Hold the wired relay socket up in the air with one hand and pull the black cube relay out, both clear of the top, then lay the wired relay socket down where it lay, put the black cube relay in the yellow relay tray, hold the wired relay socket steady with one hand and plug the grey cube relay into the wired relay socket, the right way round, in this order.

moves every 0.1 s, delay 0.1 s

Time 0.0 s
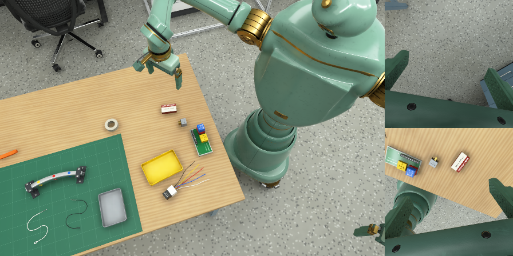C565 R475683385500600501417500556110e485642455 L627693251500600501583501444110e686651291

hold
R500502500 L500502500
R500507500e497512498 L500507500e500508498
R500514500e495523498 L500515500e500517497
R499521499e495528498 L500522500e501521497
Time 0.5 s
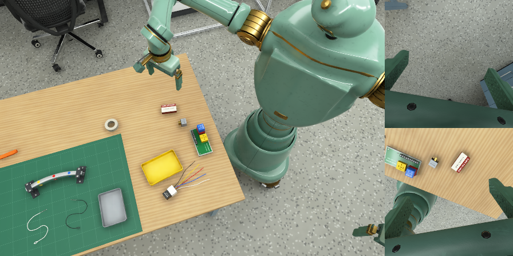C565 R475686385500600501417500556110e485643455 L628695251500600501583501444110e686652291

R500524499e495530498 L499524499e501522496
R500522500e495529498 L500522500e501522496
R500518501e496524498 L500517500501500500500e501520496
R501515501501500499500e497520498 L501514500e500516497
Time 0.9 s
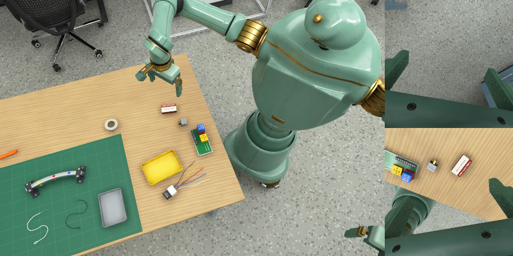C565 R475695384500600501417500556110e483656454 L627705251500600501583501444110e687662289

R501516500e497523497 L500516500e501518497
R500520499500500500500e496528497 L500521501e501523496
R499523500e496532498 L500523501e502525496
R500523501e495532498 L500522500e502525496
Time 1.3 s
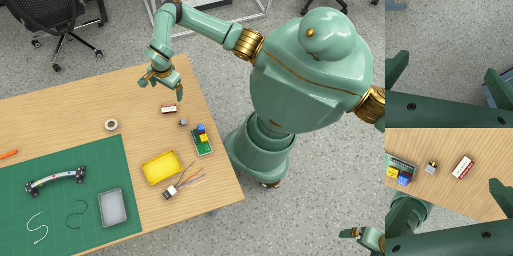C565 R475704384501600501417500556110e481667453 L627714251500600502583501444110e687671288

R501519501e496527498 L500518500e501522496
R501516501e497524498 L501516501e501519497
R501518501e496527497 L501519501e502521497
R500520501e497526498 L501520501e502524496
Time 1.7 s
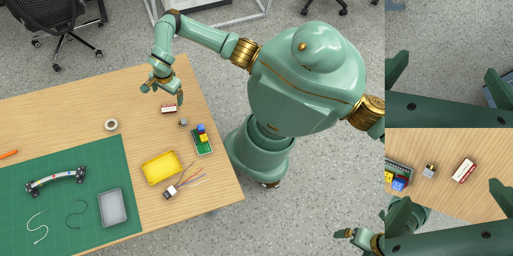C565 R475712385501600501417500556110e480679452 L627722251500600502583501444110e688680286

R500517501e498521500 L500516501e501522496
R501510501e499514500 L501509501499500500500e502517497
R502503501e500507500 Le501509499
R501500501500500501500e501501501
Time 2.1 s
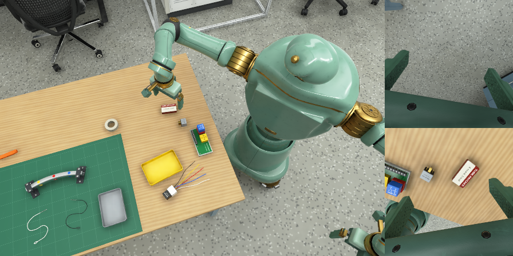C565 R475718385501600501417500556110e479689452 L627728251500600501583500444110e689690285

L500499501
R500500501500500500500
hold
L499501501
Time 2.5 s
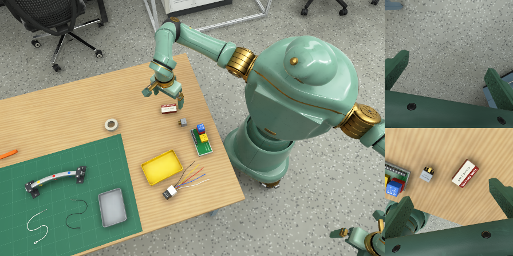C565 R475718385500600501417499556110e479689452 L627728251500600501583500444110e689690285

R501500499500499500500 L494501503500504499500
R501499499499498500497 L487501506501509498500
R500499498499497500500 L480502509501514496500
R500499497499496499495 L477502511501516495500
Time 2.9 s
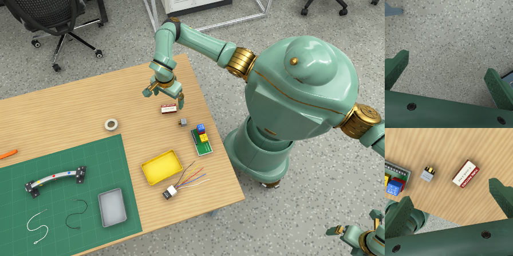C565 R475718385500600500416500554107e479689452 L624728253502600502578499437110e686690284

R501499497499495499500 L475502512501518495500
R501499497498495500500e498504498 L475501512501518495500
R500499497498496500500 L475501512500518495500
R500499497499496500495 L474502512500517495500
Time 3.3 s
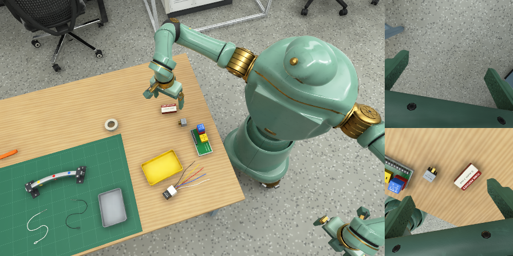C565 R476718383501600498412502548105e478689451 L613729258511599501558495418110e676688279

R501498497499496500500 L474502512501517495500
R501499497499496500500 L475501511501518496500
R501499497499495500500 L475501511501518496500
R501499497499495499496 L475501511501517495500
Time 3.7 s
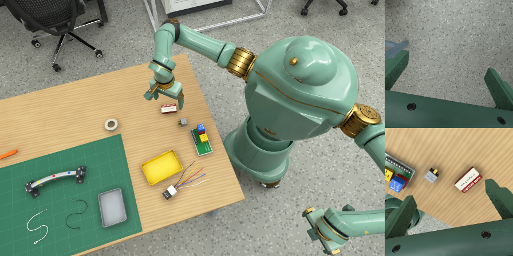C565 R476717381501600497409502542100e478689451 L601730262517598498533492406110e664686276

R501499497498496499500 L474502512501517495500
R501499497498496500500 L474502511500518495500e470490501
R501498497499495500500 L475501511500518495500
R501498497499495500496 L475500511501517496500
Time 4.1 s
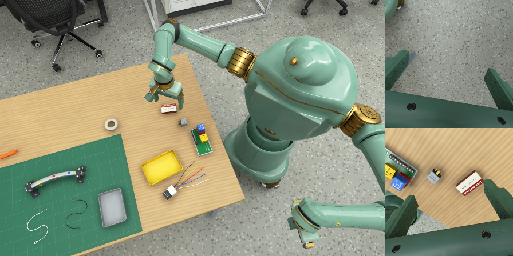C565 R476717380502600495407504536096e478689450 L590731267524597494506492401110e650683275

R501499497499496500500 L474502511501517496500e470495504
R501499497499496500500e499503498 L474502511500518495500e469493507
R501498498499496499500 L474501511500518495500e470498506
R500499497499496499496 L474501511501518495500e470500507
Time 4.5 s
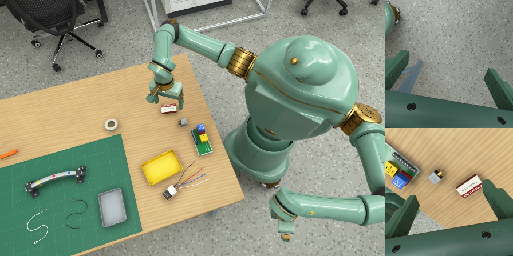C565 R476717379503600494405505529092e478688449 L579731272529595488479494402110e637680277

R500498496498495500500 L474501510501518496500e471497509
R501498497498495500500 L474500510500517496500e472495511
R502499498499496500500 L474501511499517496500e473499511
R501499497499496500495 L473501511498518496500
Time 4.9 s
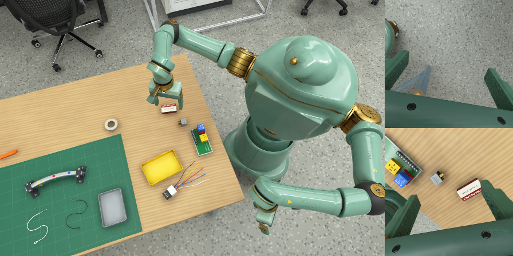C565 R476716377504600492403506523088e477688449 L567732276532593481454498411110e623679281

R501498497499496500500 L473501510497518497500
R501498497499496500500 L473501510497518498500
R501499497498495499500 L472501510496518499500
R501499497498495499496 L472501509495518499500
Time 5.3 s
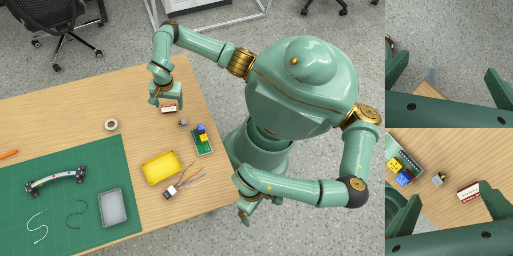C565 R477716376505599491402506516083e477688448 L555733280529591469432497427110e612681285

R501499497499496500500 L472502510495518499500
R501498497499496500500 L472501510495518499500e481508512
R501498497499496500500 L472501510495518500500
R501498497499495500496 L472501510494518500500
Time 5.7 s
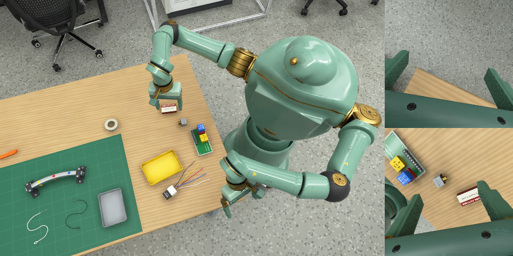C565 R477715374506599490401507510079e477688447 L542733284521587456415494448110e602685291

R501499497499495500500 L472501510495517500500
R501499497498496500500 L471501510495517500500
R501498497498496500500 L471501510494518500500
R501498497499496499496 L471500511494518500500
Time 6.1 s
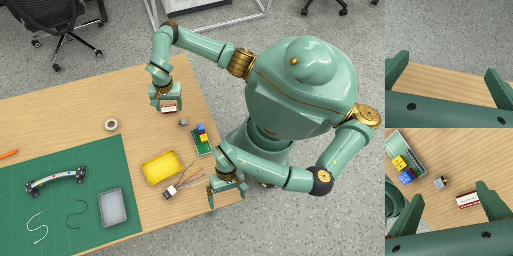C565 R477715373507599488400508503075e476687446 L530734288509584446404492473110e595691296

R502499497499495499500 L471500511495518500500
R501499497499495500500 L471501511495518500500
R501498498499496500500 L471501511494518500500
R501498497499496500496 L471501511494518500500
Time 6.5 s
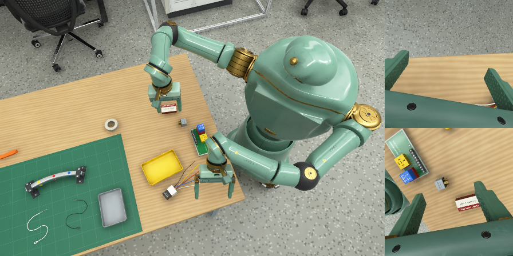C565 R477714371509599487400508496071e476687445 L517735293494580440400492500110e589699302

R501499497499496500500 L471501511494519500500
R501499497498496500500 L471500511494519500500
R501498497498495500500 L471500512495518500500
R501498497499495500495 L470500512495518500491
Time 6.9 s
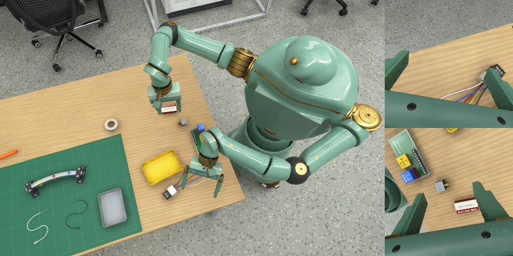C565 R477714370510598486401508488067e476687445 L502735298476574437405495530110e583703309

R502498497499496499500 L471502511495518500500
R502498497499496499500 L473503510495518500491
R501499497499496500500 L475506509495519501500
R501499497499496500496 L477510506495519502482
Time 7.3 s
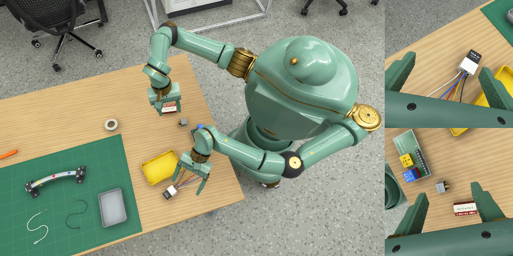C565 R478714368512598485402509482062e476686443 L490737302460570441416499555092e581704313

R501498497499496500500 L482516502496518502500
R501498497498495500500 L486520500496518503486
R501499498499496500500 L491519498497515503500
R501499499499498500500 L495515498498511502500
